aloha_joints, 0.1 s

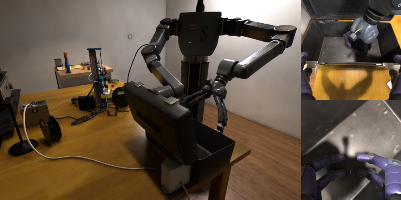R joints 59 16 -74 50 75 -63 25, 781 -82 10, 8 29 -95, 99 5 10, 29, tips 22 -24 156, 22 24 156, -22 24 156, -22 -24 156. L joints 78 42 -100 85 -97 34 -92, 713 18 158, 42 -44 -79, -72 -69 0, 151, tips 22 114 155, 22 -116 159, -22 -115 159, -22 116 159. Torso joints 696. Camera 1503 -56 537, -91 -20 -37, -21 98 -1
[1.360, 0.733, -1.737, 1.487, -1.687, 0.594, -1.604, 1.00, 0.022, 0.114, 0.155, 0.022, -0.116, 0.159, -0.022, -0.115, 0.159, -0.022, 0.116, 0.159, 1.023, 0.278, -1.287, 0.874, 1.310, -1.102, 0.443, 0.19, 0.022, -0.024, 0.156, 0.022, 0.024, 0.156, -0.022, 0.024, 0.156, -0.022, -0.024, 0.156, 0.696]

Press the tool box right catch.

[1.385, 0.679, -1.721, 1.431, -1.650, 0.663, -1.620, 1.00, 0.022, 0.115, 0.155, 0.022, -0.116, 0.159, -0.022, -0.116, 0.158, -0.022, 0.116, 0.159, 1.010, 0.276, -1.283, 0.861, 1.316, -1.080, 0.427, 0.19, 0.022, -0.025, 0.156, 0.022, 0.024, 0.156, -0.022, 0.024, 0.156, -0.022, -0.038, 0.163, 0.696]
